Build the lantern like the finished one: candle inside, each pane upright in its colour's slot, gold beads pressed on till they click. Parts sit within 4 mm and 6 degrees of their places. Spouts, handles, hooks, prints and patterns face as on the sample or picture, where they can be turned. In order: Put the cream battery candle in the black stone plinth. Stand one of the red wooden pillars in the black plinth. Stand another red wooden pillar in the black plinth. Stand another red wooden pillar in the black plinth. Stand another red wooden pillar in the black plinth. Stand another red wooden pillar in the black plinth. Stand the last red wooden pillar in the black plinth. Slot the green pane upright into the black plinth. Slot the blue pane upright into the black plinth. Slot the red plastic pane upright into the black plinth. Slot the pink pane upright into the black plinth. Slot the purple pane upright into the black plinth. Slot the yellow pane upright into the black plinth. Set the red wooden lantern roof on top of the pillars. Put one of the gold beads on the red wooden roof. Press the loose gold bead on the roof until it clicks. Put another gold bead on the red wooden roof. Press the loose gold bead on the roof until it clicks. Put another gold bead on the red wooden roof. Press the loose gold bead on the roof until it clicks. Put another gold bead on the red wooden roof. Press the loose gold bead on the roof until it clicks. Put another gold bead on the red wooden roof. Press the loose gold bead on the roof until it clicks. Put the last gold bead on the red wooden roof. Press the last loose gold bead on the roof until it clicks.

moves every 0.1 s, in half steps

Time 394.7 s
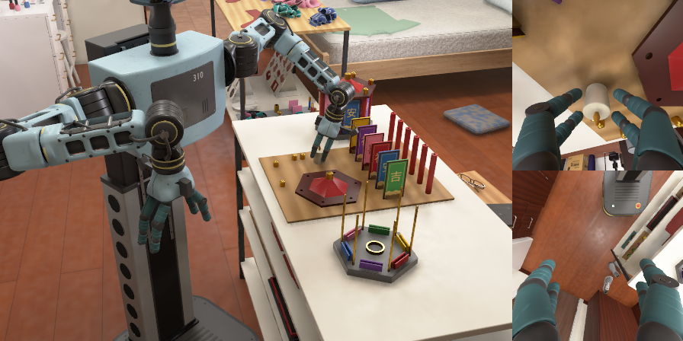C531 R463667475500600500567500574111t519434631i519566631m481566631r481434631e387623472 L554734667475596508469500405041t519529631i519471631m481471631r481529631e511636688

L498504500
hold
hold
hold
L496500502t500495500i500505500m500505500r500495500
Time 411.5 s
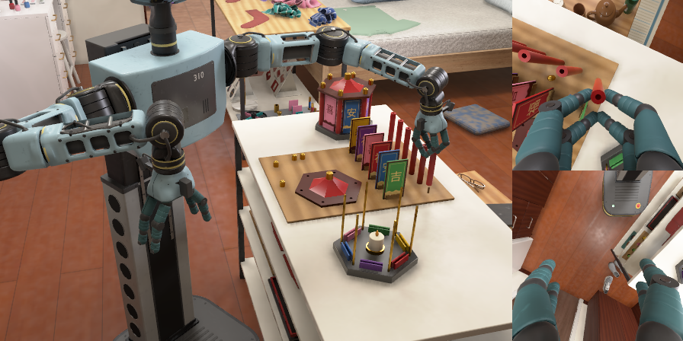C531 R463667475500600500567500574111t519434631i519566631m481566631r481434631e387623472 L625702614513599509557500418011t518514630i519487630m481495630r481505630e554636650

L423406434500494500500
Re502498500 L408418420500494500500e495476512
L400426415500492500500
L396432413500492502500
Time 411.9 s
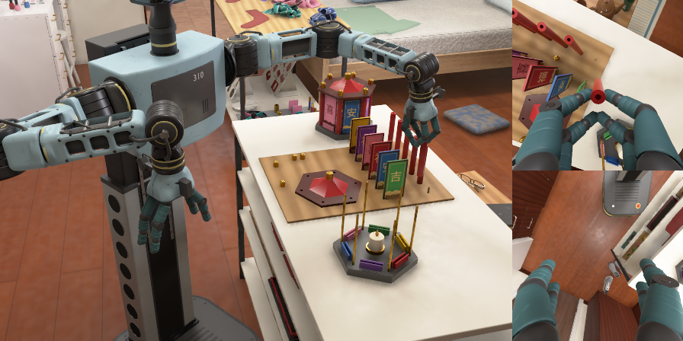C531 R463667475500600500567500574111t519434631i519566631m481566631r481434631e387623472 L613688602514599509560499420011t518514630i519487630m481495630r481505630e552633653

L394436411500492502500
L394438411500494502500
L394438409500494502500
L394438409500494502500
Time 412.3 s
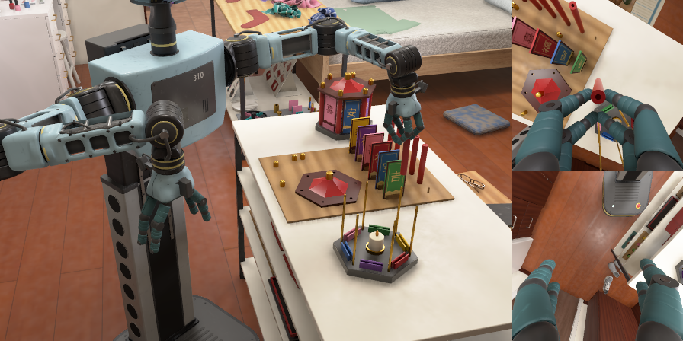C531 R463667475500600500567500574111t519434631i519566631m481566631r481434631e387623472 L599680590513599510563499422011t518514630i519487630m481495630r481505630e553630650

L394438409500492502500e518474447
L394440409500492502500e517468439
L396444413500492502500
L406456422
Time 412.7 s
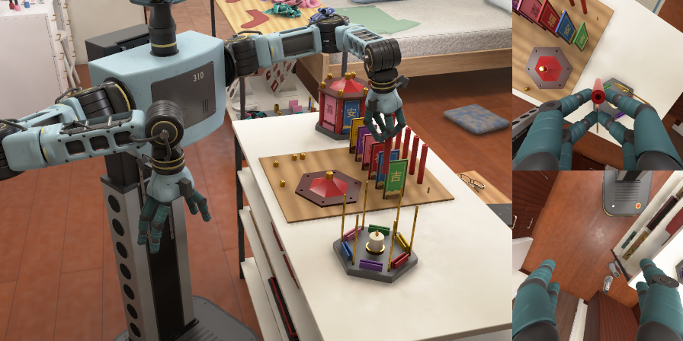C531 R463667475500600500567500574111t519434631i519566631m481566631r481434631e387623472 L581669574513599510566499425011t518514630i519487630m481495630r481505630e556626642

L421470436
L444486453
L463500472
L479506487
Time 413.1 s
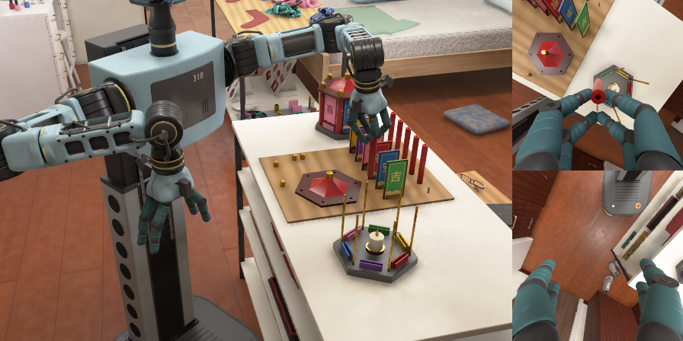C531 R463667475500600500567500574111t519434631i519566631m481566631r481434631e387623472 L571666565512599511567500426011t518514630i519487630m481495630r481505630e557624634

L490508494
L496506500
hold
hold
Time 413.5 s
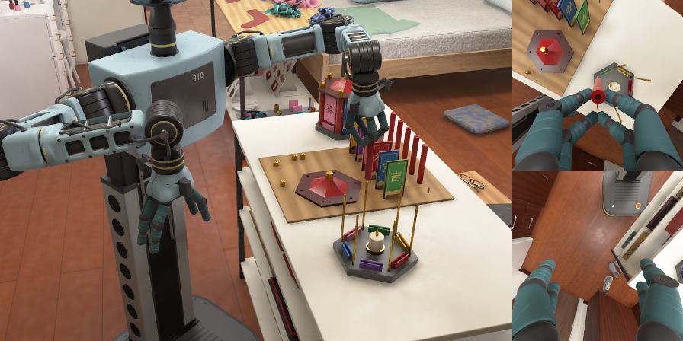C531 R463667475500600500567500574111t519434631i519566631m481566631r481434631e387623472 L569667564512599511567500426011t518514630i519487630m481495630r481505630e558624634

hold
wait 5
L498502504
L496506504
L496510504
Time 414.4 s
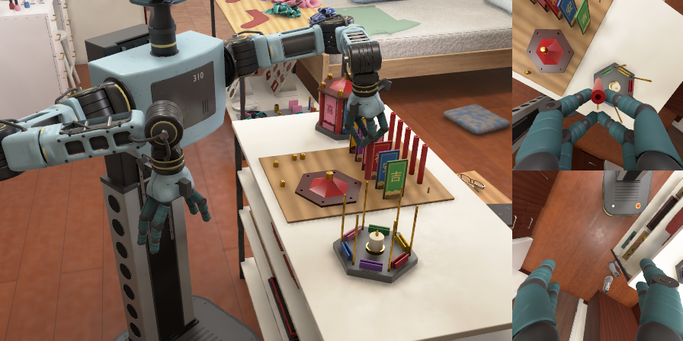C531 R463667475500600500567500574111t519434631i519566631m481566631r481434631e387623472 L569667564512599511567500426011t518514630i519487630m481495630r481505630e558624634

L496512502
L498512502
L498512502
L498512502
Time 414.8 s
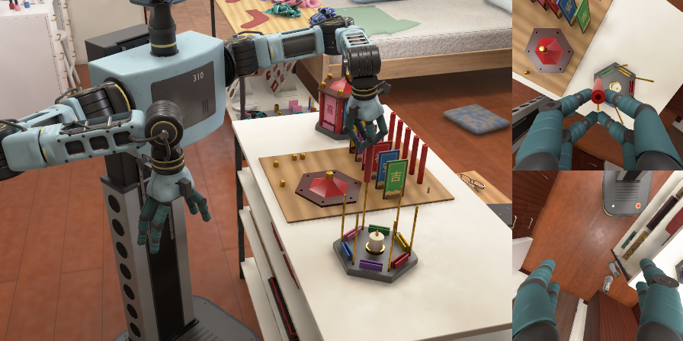C531 R463667475500600500567500574111t519434631i519566631m481566631r481434631e387623472 L569670564512599511567500426011t518514630i519487630m481495630r481505630e558625634

L498512502
L498510502
hold
hold
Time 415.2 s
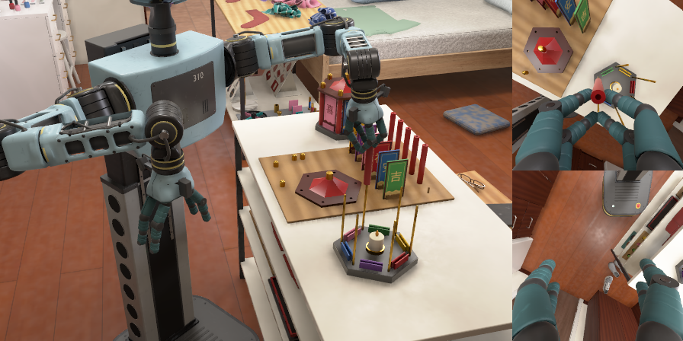C531 R463667475500600500567500574111t519434631i519566631m481566631r481434631e387623472 L569671564512599511567500426011t518514630i519487630m481495630r481505630e558625635

hold
hold
L498520502
L500542502
L500572500
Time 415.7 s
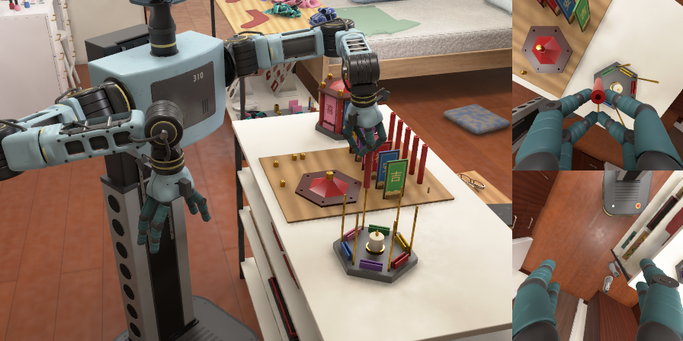C531 R463667475500600500567500574111t519434631i519566631m481566631r481434631e387623472 L569675564512599511567500426011t518514630i519487630m481495630r481505630e558626635

L500594500
L500612502
L500620502e502530498
L500616502
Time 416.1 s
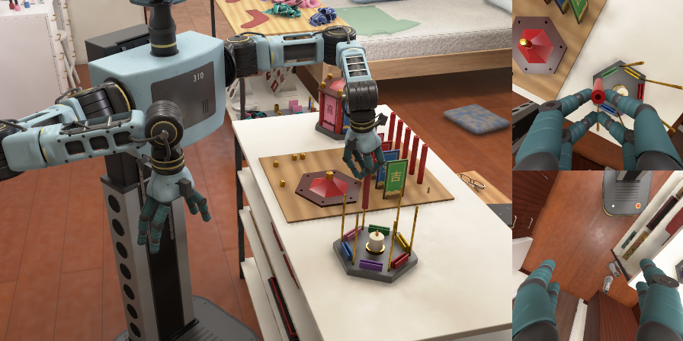C531 R463667475500600500567500574111t519434631i519566631m481566631r481434631e387623472 L570693564512599511567500426011t518514630i519487630m481495630r481505630e558632635

L498604502
L498584502
L498564502
L498542502
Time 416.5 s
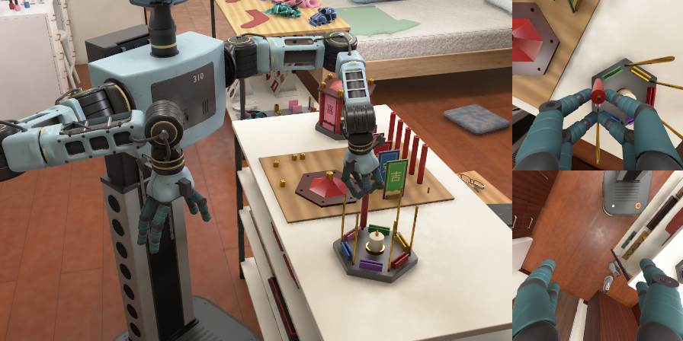C531 R463667475500600500567500574111t519434631i519566631m481566631r481434631e387624472 L570706564512599511567500426011t518514630i519487630m481495630r481505630e559636633

L498526502
hold
Lt501486494i500523488
hold
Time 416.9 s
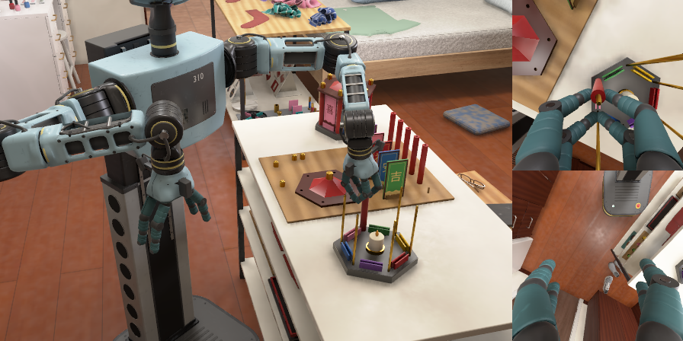C531 R463667475500600500567500574111t519434631i519566631m481566631r481434631e387624472 L570709564512599511567500426011t518514630i519487630m481495630r481505630e559637633

hold
Lt500490496i500518492m500515492r500484491
Lt500496499i500506498m500505498r500494498
Lt500501500i500499500m500499500r500501500
Lt500503500i500497500m500497500r500503500
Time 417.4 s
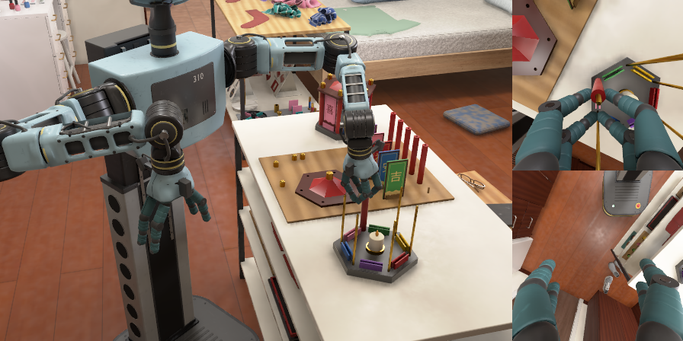C531 R463667475500600500567500574111t519434631i519566631m481566631r481434631e387624472 L570708564512599511567500426013t519515630i519486631m481494630r481506631e559637633

Lt500505500i500495500m500495500r500505500
Lt500509500i500491500m500487500r500513500
Li500493500m500487500r500513500
Lt500502500i500496500m500489500
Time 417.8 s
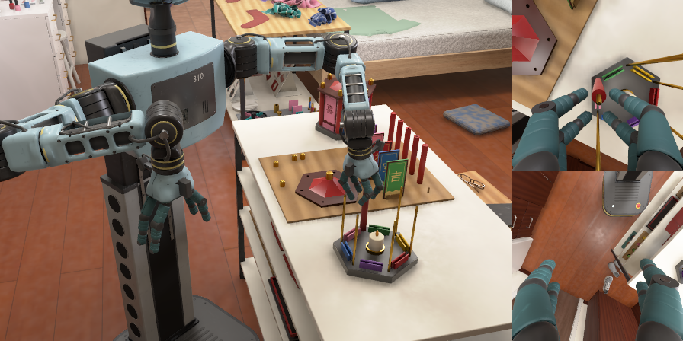C531 R463667475500600500567500574111t519434631i519566631m481566631r481434631e387624472 L570708564512599511567500426030t519524630i519478631m481482630r481518631e559637633

Lr500506500
Lm500497500
L498496502t500499501m500499501
L498476502m500499501
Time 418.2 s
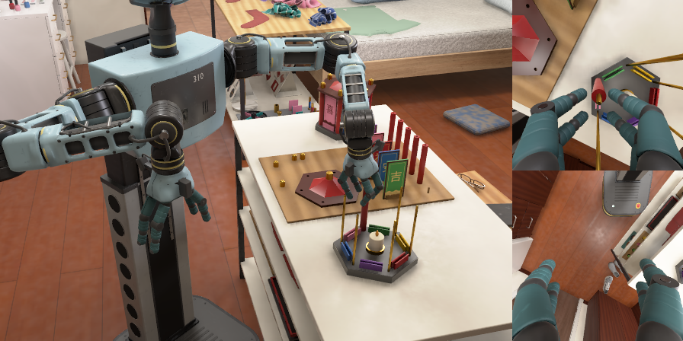C531 R463667475500600500567500574111t519434631i519566631m481566631r481434631e387624472 L570708564512599511567500426028t519522631i519478631m481478631r481522631e559637633

L500450504
L511422516
L523404531498504502500
L545406556
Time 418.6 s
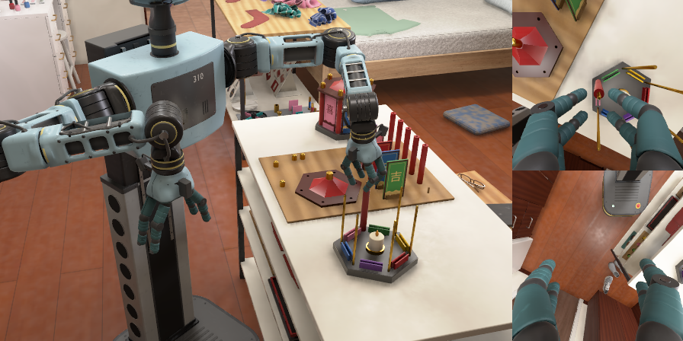C531 R463667475500600500567500574111t519434631i519566631m481566631r481434631e387624472 L572696567512599510567500425028t519522631i519478631m481478631r481522631e558634636

L562420577498506502500
L577440594498506502500
L585458602498506502500
L589472608500506502500
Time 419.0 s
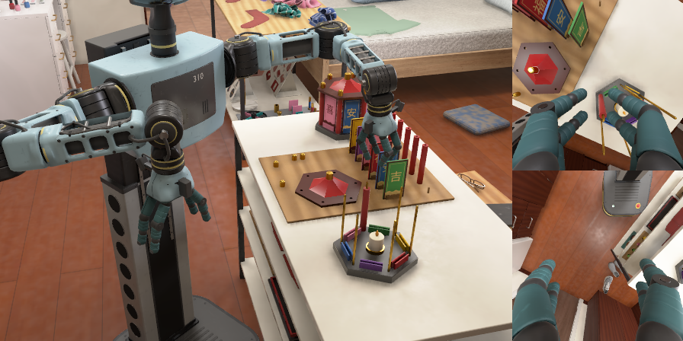C531 R463667475500600500567500574111t519434631i519566631m481566631r481434631e387624472 L584687581510599508564499423028t519522631i519478631m481478631r481522631e554632648

L591484610500506502500
L591494610500506502500e474500549
L589504610498506502500
L589514610498506502500
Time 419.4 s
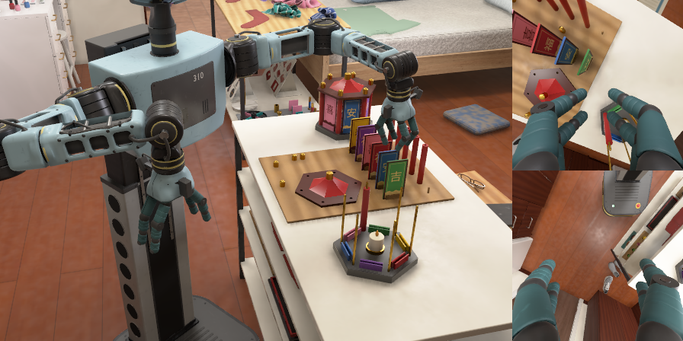C531 R463667475500600500567500574111t519434631i519566631m481566631r481434631e387623472 L597686596509599507562500422028t519522631i519478631m481478631r481522631e550633657

L589524610498506500500
L587532608500506500500
L587540606500506500500
L585546602500506500500
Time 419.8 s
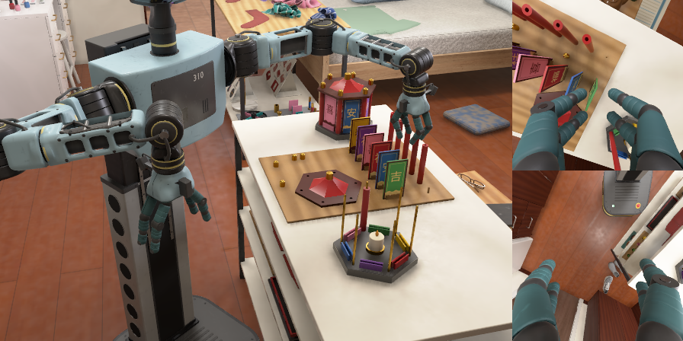C531 R463667475500600500567500574111t519434631i519566631m481566631r481434631e387623472 L612691615507600505559500419028t519522631i519478631m481478631r481522631e548634660

L579550596500506500500
L566550581
L551546562
L532538541
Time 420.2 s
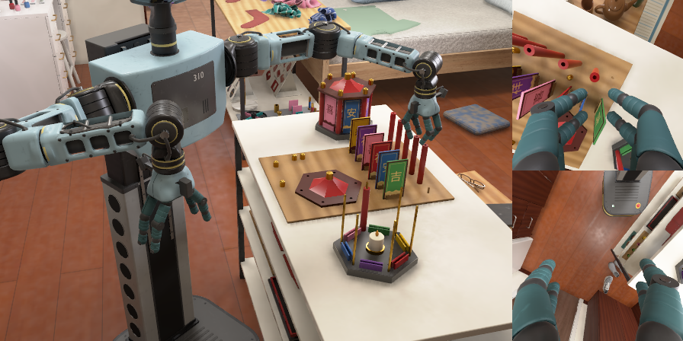C531 R463667475500600500567500574111t519434631i519566631m481566631r481434631e387623472 L623699628506600505557500418028t519522631i519478631m481478631r481522631e550635658

L517528521
L506518510
L502512504
hold
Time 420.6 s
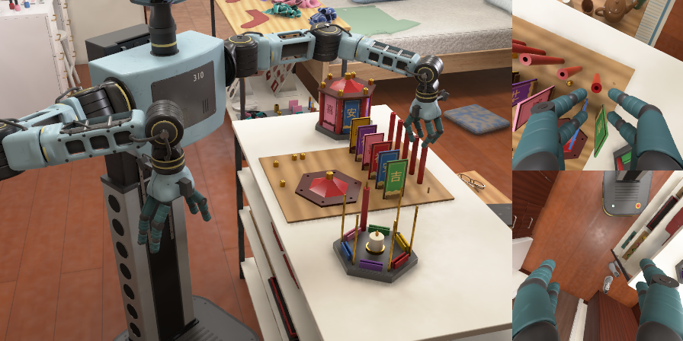C531 R463667475500600500567500574111t519434631i519566631m481566631r481434631e387623472 L625702630507600505557500418028t519522631i519478631m481478631r481522631e551636656

hold
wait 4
L496498498
hold
hold
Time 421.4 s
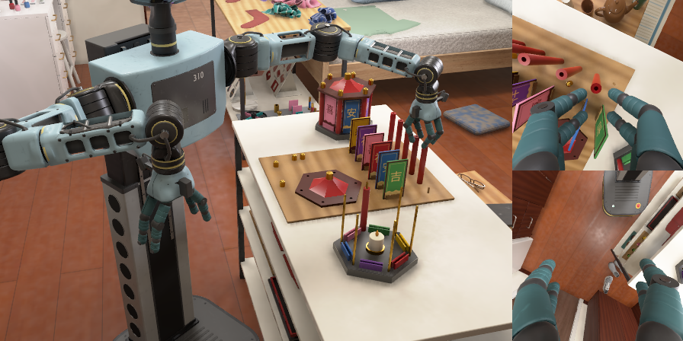C531 R463667475500600500567500574111t519434631i519566631m481566631r481434631e387623472 L625703629507600505557500418028t519522631i519478631m481478631r481522631e551636656

hold
L496516502
L494534504
L494544504
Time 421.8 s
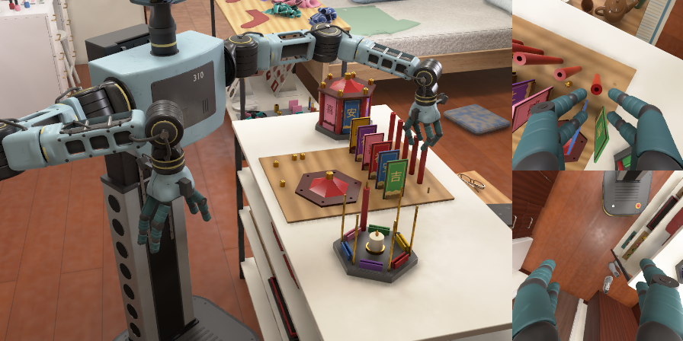C531 R463667475500600500567500574111t519434631i519566631m481566631r481434631e387623472 L624706630507600505557500418028t519522631i519478631m481478631r481522631e551637656

L496542504
L498530502
L498520502
hold
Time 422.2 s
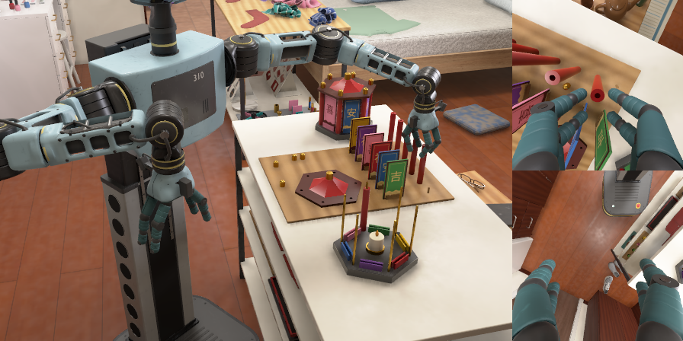C531 R463667475500600500567500574111t519434631i519566631m481566631r481434631e387623472 L624711630507600505557500418028t519522631i519478631m481478631r481522631e551638655

hold
L496500500
hold
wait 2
Lt500494500i500505500m500505500r500496500
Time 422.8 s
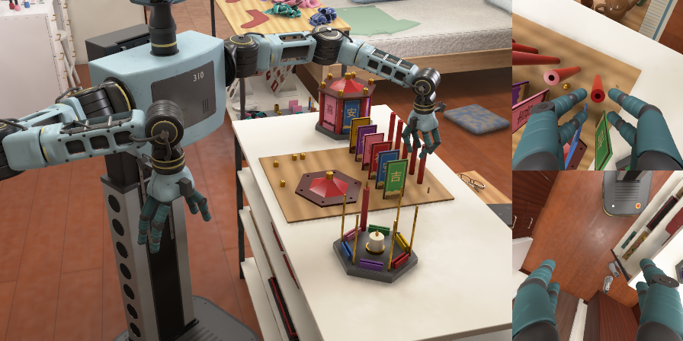C531 R463667475500600500567500574111t519434631i519566631m481566631r481434631e387623472 L624711630507600505557500418028t519522631i519478631m481478631r481522631e551638655

L498500500
Lt500494500m500505500
Lt500494500i500505501m500506500r500496501
Lt500494500i500504501m500505500r500496501
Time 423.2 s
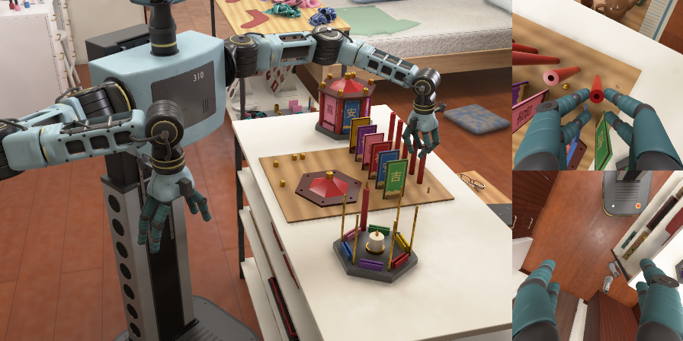C531 R463667475500600500567500574111t519434631i519566631m481566631r481434631e387623472 L624712630507600505557500418015t519514632i519483631m481484631r481517631e551638655

Lt500494500i500505500m500505500r500496500
Lt500500499i500500499m500506500r500495500
Lm500505500r500494500
Lm500505500
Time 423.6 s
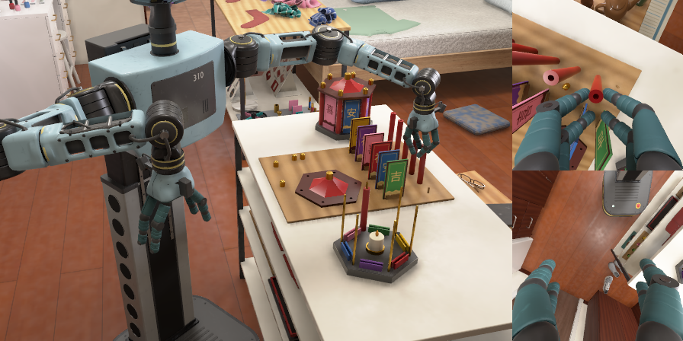C531 R463667475500600500567500574111t519434631i519566631m481566631r481434631e387623472 L624712630507600505557500418015t519514631i519483631m481490631r481512631e551638655

Lm500506500r500495500
Lm500505500r500494500
Lm500504500r500494500
Lt500495498i500509497m500507496r500492496
